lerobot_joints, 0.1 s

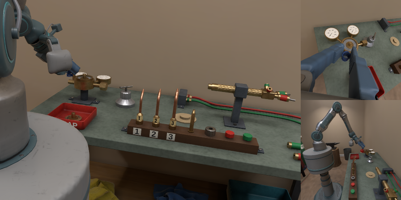R joints -3 37 121 -100 39 -30, 591 -123 129, 43 -60 -68, -81 -58 0, 20. Torso joints 247. Camera -398 -164 404, 91 -22 -36, -20 -98 9
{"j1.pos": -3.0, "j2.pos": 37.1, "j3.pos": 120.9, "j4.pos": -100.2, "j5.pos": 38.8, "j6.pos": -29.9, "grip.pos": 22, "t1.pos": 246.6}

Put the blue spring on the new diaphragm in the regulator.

{"j1.pos": 1.2, "j2.pos": 35.6, "j3.pos": 118.0, "j4.pos": -99.0, "j5.pos": 36.7, "j6.pos": -35.8, "grip.pos": 16, "t1.pos": 246.6}
